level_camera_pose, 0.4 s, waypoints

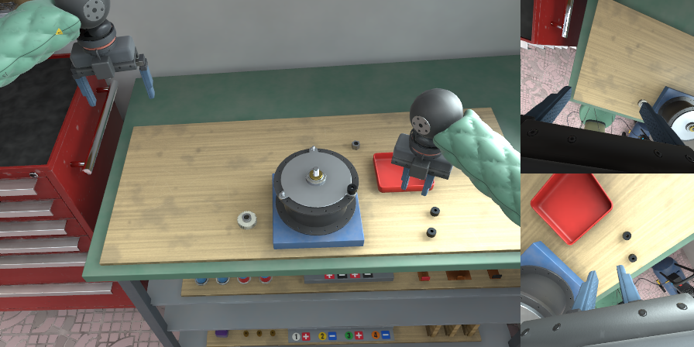R 262 798 597, 0 100 0, 90 0 -44, 31. L -334 607 721, 0 100 0, 99 0 10, 110. Camera 930, -6 77 63, 100 8 0
R565700399500600500590500456031 L416652430500600500599500510110

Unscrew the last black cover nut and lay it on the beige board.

R544686397500600499543499410031 L417652430500600500599500510110
